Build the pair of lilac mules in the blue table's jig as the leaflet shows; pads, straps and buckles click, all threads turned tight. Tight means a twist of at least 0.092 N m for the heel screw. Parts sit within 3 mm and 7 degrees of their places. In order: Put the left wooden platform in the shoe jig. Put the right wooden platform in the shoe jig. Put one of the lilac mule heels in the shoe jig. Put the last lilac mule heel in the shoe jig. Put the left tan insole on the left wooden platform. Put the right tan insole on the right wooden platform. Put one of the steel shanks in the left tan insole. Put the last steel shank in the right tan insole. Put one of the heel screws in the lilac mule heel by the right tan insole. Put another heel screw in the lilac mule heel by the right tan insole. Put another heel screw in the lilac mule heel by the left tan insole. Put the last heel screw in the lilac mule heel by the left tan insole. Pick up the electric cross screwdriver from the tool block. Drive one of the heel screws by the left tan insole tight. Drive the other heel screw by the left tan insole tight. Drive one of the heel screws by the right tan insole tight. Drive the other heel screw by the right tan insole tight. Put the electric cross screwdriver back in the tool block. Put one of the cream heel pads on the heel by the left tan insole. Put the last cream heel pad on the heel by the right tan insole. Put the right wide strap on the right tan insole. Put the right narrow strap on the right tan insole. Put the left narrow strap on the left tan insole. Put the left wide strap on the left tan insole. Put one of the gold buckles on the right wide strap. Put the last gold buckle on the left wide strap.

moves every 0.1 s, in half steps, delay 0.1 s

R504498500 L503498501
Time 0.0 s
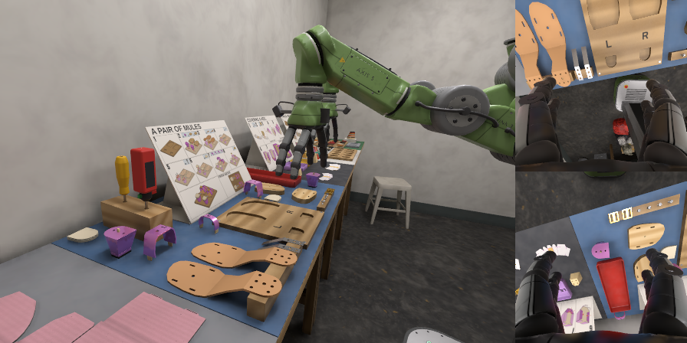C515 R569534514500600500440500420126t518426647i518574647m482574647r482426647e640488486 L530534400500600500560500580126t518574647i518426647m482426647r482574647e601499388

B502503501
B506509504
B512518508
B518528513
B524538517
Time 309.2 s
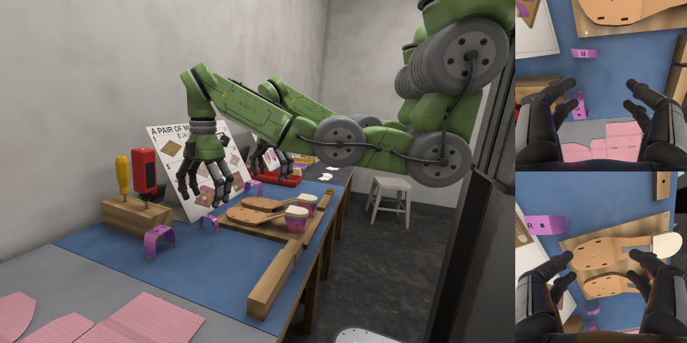C515 R512555455502600499579497439081t518452646i518549646m482548646r482452646e584517462 L471554399502600499586498449072t518544647i518456646m482456646r482544646e542516384

B536475500
B526482500
B515489500
hold
hold
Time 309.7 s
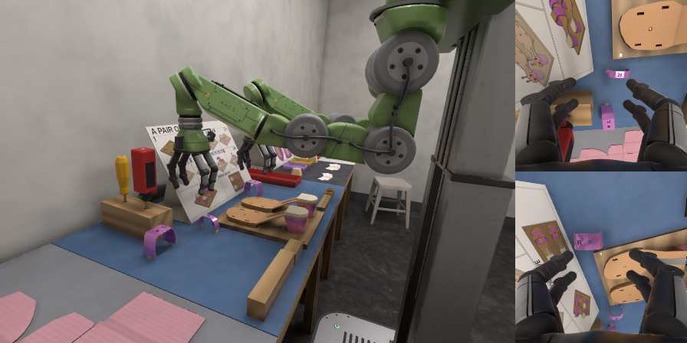C515 R502555473503600498579497439081t518452646i518549646m482548646r482452646e574517479 L460554416502600499586498450072t518544647i518456646m482456646r482544646e532516401

hold
hold
hold
hold
hold
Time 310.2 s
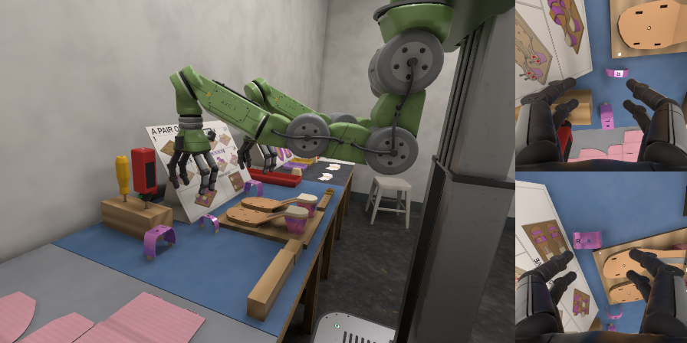C515 R502554472502600499579498439081t518452646i518549646m482548646r482452646e573517479 L461554415502600499586498450072t518544647i518456646m482456646r482544646e531516401

hold
hold
hold
R497510508e496502502 L512514492e515506493
R492524515501500502500 L523530483501500502500
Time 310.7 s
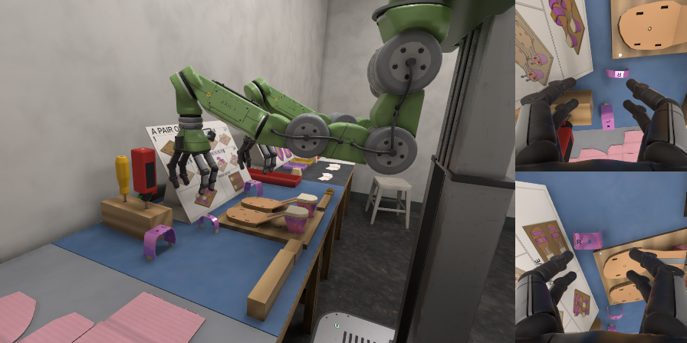C515 R502555472502600499579497439081t518452646i518549646m482548646r482452646e573517479 L461554415502600499586498450072t518544647i518456646m482456646r482544646e531516401

R487536519e494514507 L536548472e545530483
R483540521502500504500 L540556468501500502500
R485536520 L533552471499500503500
R490526516500500504500 L520540482
R495512509 L510522493
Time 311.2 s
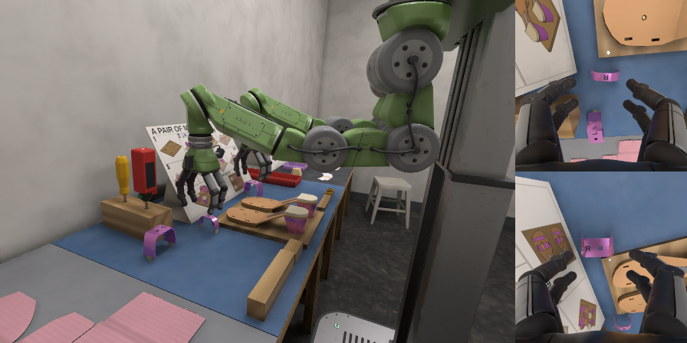C515 R498563477501600500579499439081t518452646i518549646m482548646r482452646e572521480 L468566409500600500586500449072t518544647i518456646m482456646r482544646e542524398

R499504503501500502500
L503500501
hold
hold
R503500501
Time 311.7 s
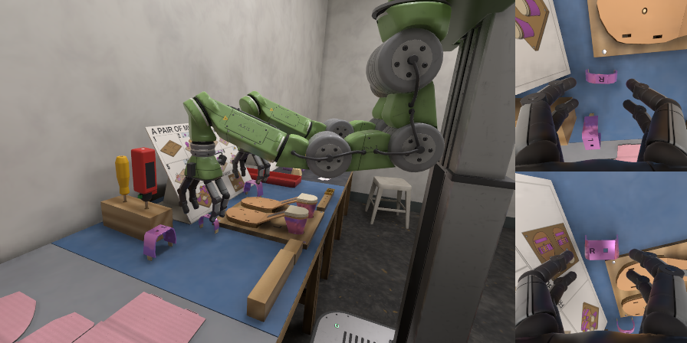C515 R497565478500600500579500439081t518452646i518549646m482548646r482452646e572522481 L469569408500600499586500449072t518544647i518456646m482456646r482544646e543526397

hold
hold
hold
R504514503
R505530502
R505540502500502500500
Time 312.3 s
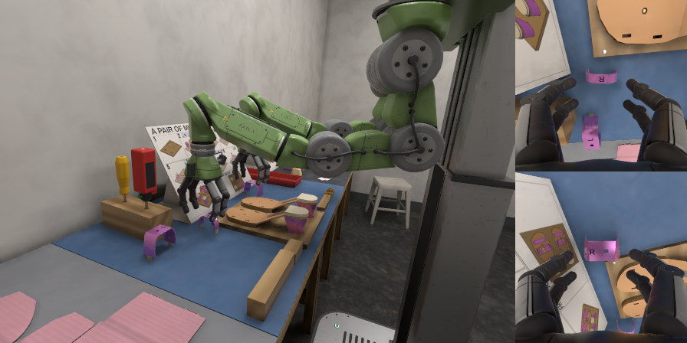C515 R497567478500600500580500439081t518452646i518549646m482548646r482452646e572523481 L469569408500600500586500449072t518544647i518456646m482456646r482544646e543526397

R503536501e509514500
R501528502
R503518501
R503508501
R503502501
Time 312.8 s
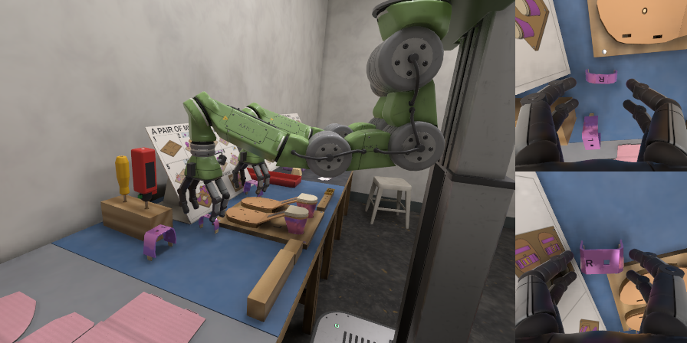C515 R497575478500600500579500439081t518452646i518549646m482548646r482452646e573527481 L469569408500600499586500450072t518544647i518456646m482456646r482544646e543526397

hold
hold
R503500501501500502500t500505500i500494500m500494500r500506500
Rt500510500i500488500m500488500r500512500
Rt500510500i500487500m500487500r500513500
Rt500510500i500488500m500488500r500512500
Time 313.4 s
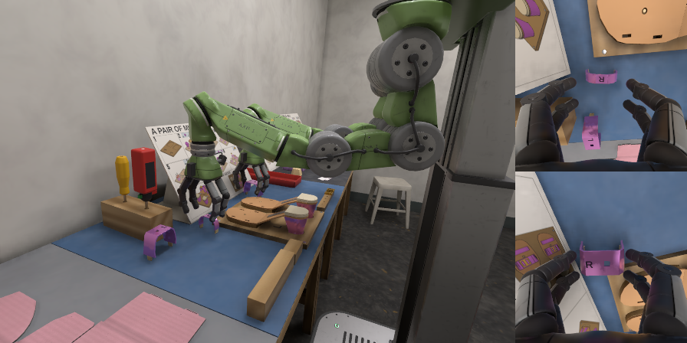C515 R497575478499600500579501439067t518459647i518541646m482541646r482459646e573528481 L469569408500600499586500449072t518544647i518456646m482456646r482544646e543526397

Rt500511500i500488500m500488500r500512500
Rt500499500i500501500m500488500r500512500
Rm500488500r500512500
Rm500489500r500512500
Rt500515497i500481496m500486495r500514495
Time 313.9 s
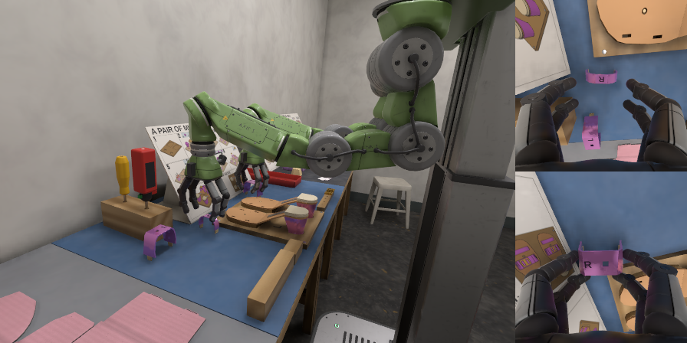C515 R497575478500600500579501439062t518461647i518539647m482523646r482477646e573528481 L469569408500600499586500449072t518544647i518456646m482456646r482544646e543526397

R504496498500498500500t500529492i500461488m500471486r500528486
R506482495t500539486i500449478m500463476r500536476
R510466489500492500500t500537487m500473483r500527483
R516460477500468500500t500538486i500448477m500477486r500523487
R521466468500442500500
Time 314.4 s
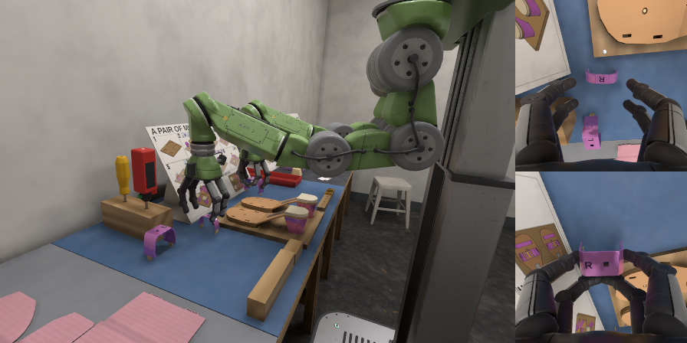C515 R499571476500600500582501443056t518465646i518537646m482505639r482495638e574526480 L469569408500600499586500449072t518544647i518456646m482456646r482544646e543526397

R524472462500426500500
R526478461500422500500
R527484459500424500500
R529486458502424499500
R529488458502424499500e515492489
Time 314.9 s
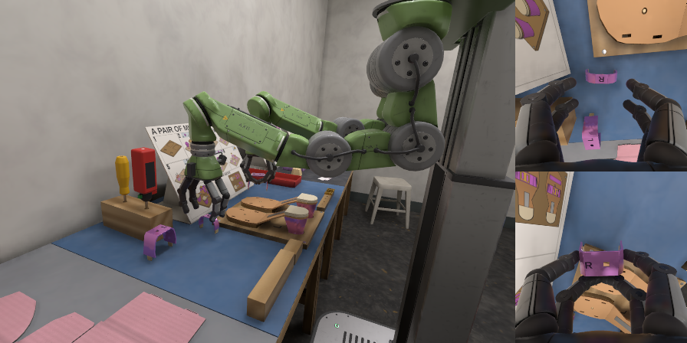C515 R504565466499600500600501504056t518465646i518537646m482505640r482495640e579521478 L469569408500600499586500449072t518544647i518456646m482456646r482544646e543526397

R529490458499424498500e512500488
R526492457499424498500e510506489
R528494456499424498500e512504488
R529496458500424500500e513508490 Le498498501
R529502458500426500500e513506490
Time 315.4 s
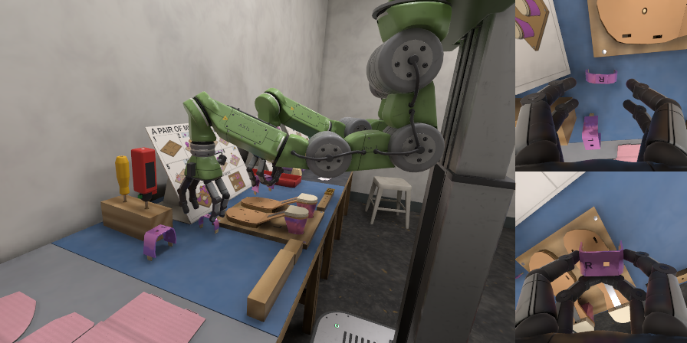C515 R511563455500600501574500567056t518465646i518537646m482505640r482495640e583521474 L469569408500600500586500449072t518544647i518456646m482456646r482544646e543526397

R526510461500438500500
R521518468500452500500
R514520482500474500500
R507514492
R504508498497500499500
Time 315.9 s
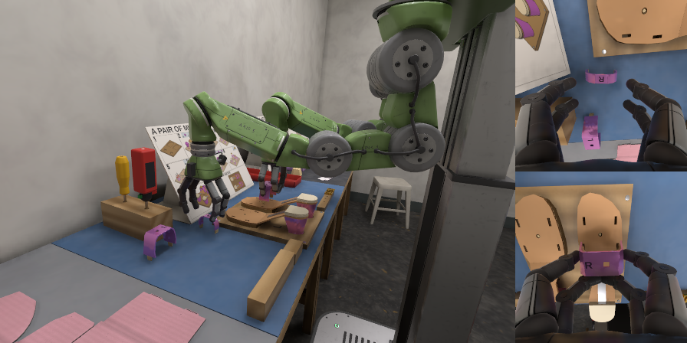C515 R516566447499600501540499592056t518465646i518537646m482505640r482495640e587523472 L469569408500600500586500449072t518544647i518456646m482456646r482544646e543525397

R503502501
hold
hold
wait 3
L503500501
Re492510497 L503506501
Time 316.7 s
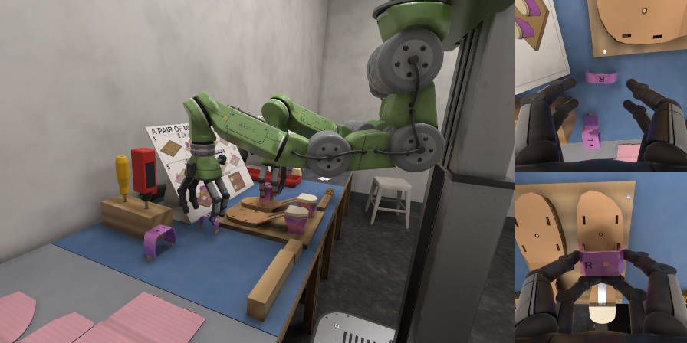C515 R516567447500600500541500591056t518465646i518537646m482505640r482495640e587523473 L469569408500600500586500449072t518544647i518456646m482456646r482544646e543525397

R500498500 L503510501
L502510499503500501500
R500498500500502500500 L502508499
L502510499
L503510501
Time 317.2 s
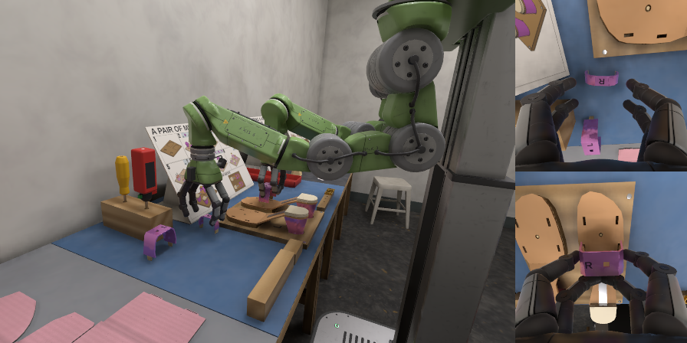C515 R516567447500600500541500591056t518465646i518537646m482505640r482495640e586524472 L469571408500600501586501449072t518544647i518456646m482456646r482544646e543527397

R501500502499500498500 L503510501
L503510501
L503510501
L503510501
R503502501 L503510501
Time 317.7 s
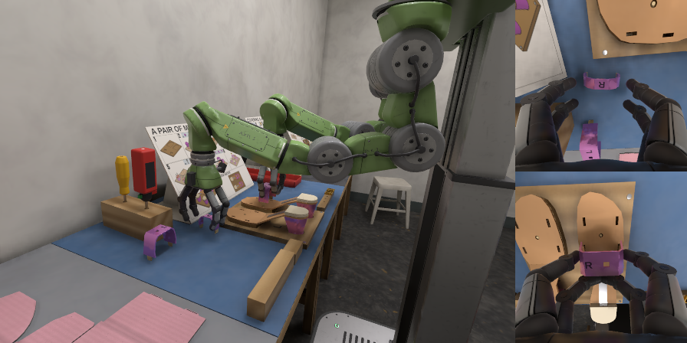C515 R515567447501600500541500591056t518465646i518537646m482505640r482495640e585524472 L469575408500600501586501450072t518544647i518456646m482456646r482544646e544529397

R503506501 L503510501
R503508501 L503508501
R503510501 L503504501
R503510501
R503510501
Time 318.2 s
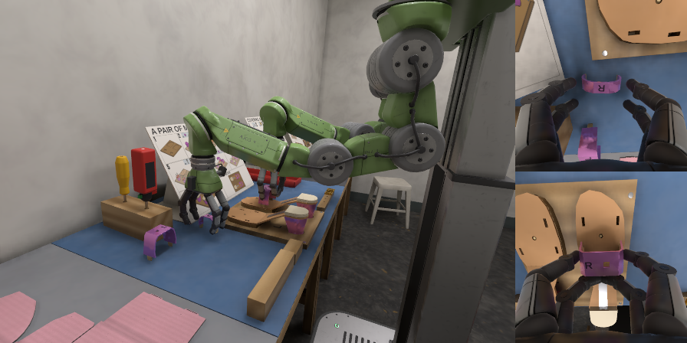C515 R516569447501600500541500591056t518465646i518537646m482505640r482495640e586525472 L469577408500600501586501449072t518544647i518456646m482456646r482544646e544530397

R503510501
R503512501
R503512501
R505516502
R505520502
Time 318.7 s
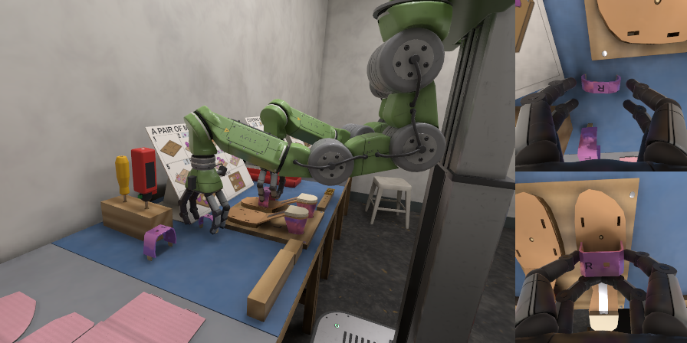C515 R515571447500600500541500591056t518465646i518537646m482505640r482495640e586526472 L469577408500600501586501449072t518544647i518456646m482456646r482544646e544530397

R506524504
R508526503
R508526503
hold
hold
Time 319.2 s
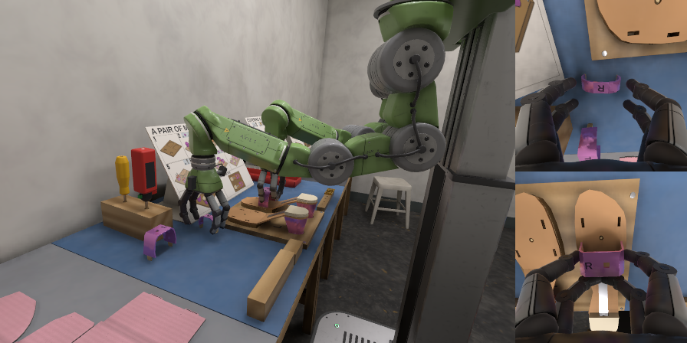C515 R515572447499600500541501591056t518465646i518537646m482505640r482495640e587527472 L469577408500600501586501449072t518544647i518456646m482456646r482544646e544530397

hold
hold
L498500501
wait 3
R505514502t500522495i500468492m500486493r500514493 L501500502497500499500t500495500i500505500m500505500r500495500
R503504501t500502500i500496501m500498500r500502500 Lt500490500i500511500m500511500r500489500
R500502500t500499500i500501500m500501500r500499500 Lt500488500i500512500m500512500r500488500
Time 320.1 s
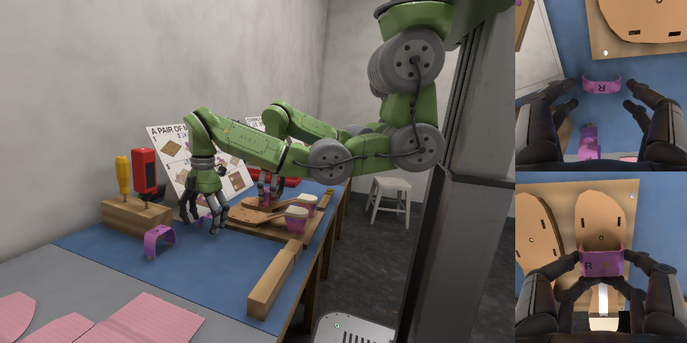C515 R515571447499600500541500591056t518465646i518537646m482505640r482495640e586527472 L469577408500600500586500449071t518543647i518457646m482457646r482543646e543530397

R503502501t500499500i500501500 Lt500488500i500512500m500512500r500488500
R503500501t500498500i500501500m500501499r500499499 Lt500495500i500503500m500512500r500488500
R503494501t500498500i500501500m500502500r500498500 Lt500501499i500499500m500512500r500488500
R503486501t500492500i500507500m500515503r500485503 Lm500512500r500488500
R503476501t500487500i500513500m500529505r500471505 Lt500497499i500502499m500502500r500498500
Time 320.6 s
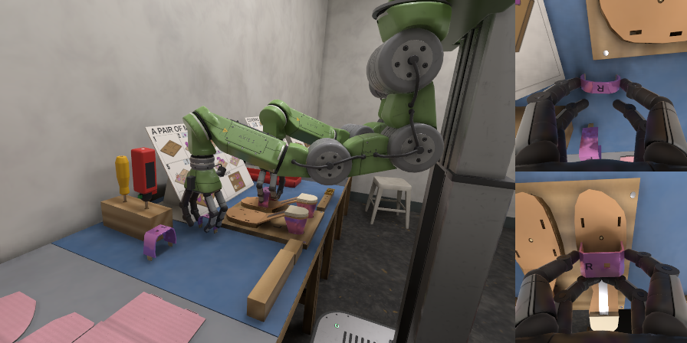C515 R515571447501600500541500591063t518462646i518541646m482508640r482492640e586526472 L469577408500600500586500449055t518534647i518463647m482475646r482525647e543530397

R503462501t500490500i500510500m500532505r500468505 Lt500483496i500521495m500515494r500485494
R500452504500504500500t500496500i500504500m500524503r500476503 L503496501t500470491i500539487m500530484r500470484
R490452527501522502500t500502500i500498500m500513501r500486501 L504480505t500464486i500550478m500539476r500461476
R481460555502542504500t500504500i500496500m500506500 L510462513500504500500m500526484r500474484
R472468582502562504500i500496500m500503500 L523450536500522500500t500464485i500552476m500524485r500476485
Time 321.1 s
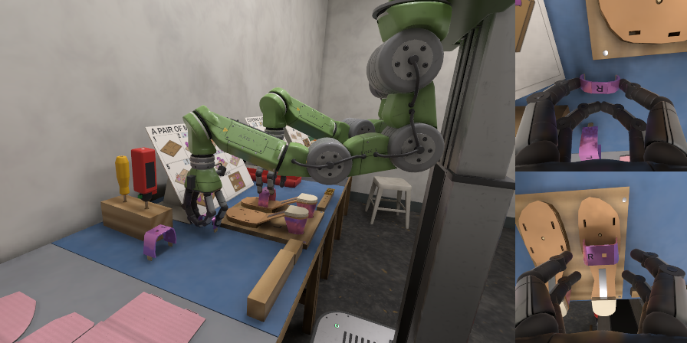C515 R514562449500600500547500588083t518451646i518550646m482542646r482458646e585521473 L469576408500600500586500449050t518531646i518465646m482495639r482505639e544529397

R466474597503574505500i500496500 L536448558500546500500
R468480606501580506500 L545462574500564500500
R475484607501580506500 L549478581499574498500
R483488610501580506500 L552490584499578498500
R490490611499580507500 L553496586501580497500
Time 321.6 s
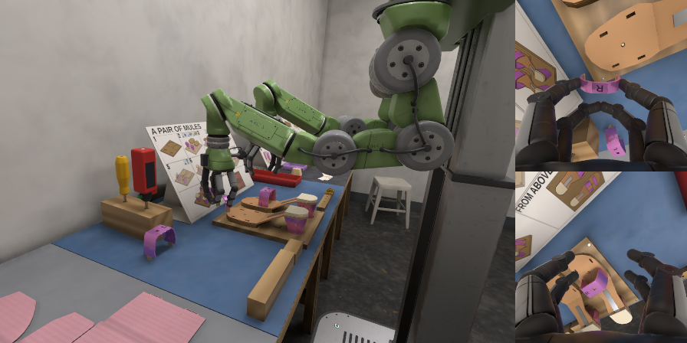C515 R506556473496600501590503543075t518454646i518546646m482545646r482455646e580520479 L477566423500600499559500419050t518531646i518465646m482495639r482505640e548525401

R499494615500580509500 L553502586501580497500
R506496616500580509500e507506534 L552504584502578499500
R508500622497580508500e504504538 L551508580502574499500e508508512
R506500623497578508500 L545508572502568499500
R497498623497578508500e491498542 L539510559499556498500
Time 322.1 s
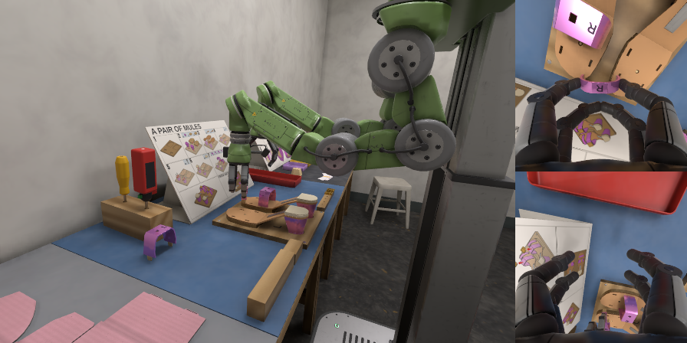C515 R505554503491600503596509472075t518454646i518545646m482545646r482455646e580522489 L490566444500600500493500400050t518531646i518465646m482495639r482505640e553527406

R483500620496580511500e477496546 L529510548500544500500e501500511
R466506613494580511500e484498527 L519510531502526499500e503502507
R450512607494580511500e483494525 L512512516502512499500e502504504
R437514598493578510500
R429520593492578511500
